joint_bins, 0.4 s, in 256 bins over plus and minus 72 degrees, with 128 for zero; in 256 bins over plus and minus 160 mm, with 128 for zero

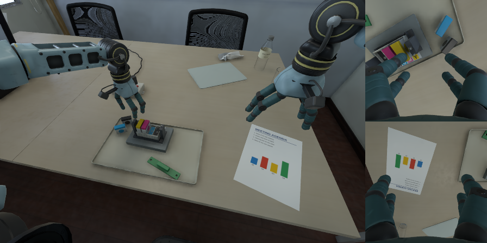R joints 126 42 -109 102 -63 91 145, 452 -165 261, 0 0 -100, 0 100 0, 112, tips 19 -66 131, 19 66 131, -19 66 131, -19 -66 131. L joints 115 48 -126 84 -70 76 90, 532 301 125, -1 -2 -100, 48 88 -2, 61, tips 18 38 131, 19 -39 131, -19 -38 131, -19 37 131. Torso joints 604. Base. Camera 131 16 552, 65 13 -75, 20 -98 0

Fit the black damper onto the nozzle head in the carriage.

128 128 128 128 128 128 128 255 128 128 128 128 128 128 128 128 128 128 128 128 113 127 132 106 127 125 183 138 128 128 128 128 128 128 128 128 128 128 128 128 128 128 128 128
